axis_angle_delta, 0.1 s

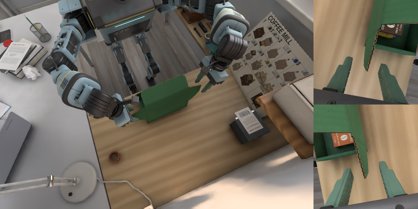R 668 -170 193, -1 35 -94, 100 1 -1, 44. L 667 152 193, 0 -35 -94, -100 0 0, 44. Base. Camera 934 -140 816, -39 11 -91, 41 91 -6

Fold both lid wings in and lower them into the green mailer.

right position: -0.1 0.4 -1.1; rotation: 0.11 -0.78 -0.62 0.1
left position: -0.2 -0.4 -1.0; rotation: -0.11 -0.41 0.90 0.5
base: 0.0 0.0 0.0
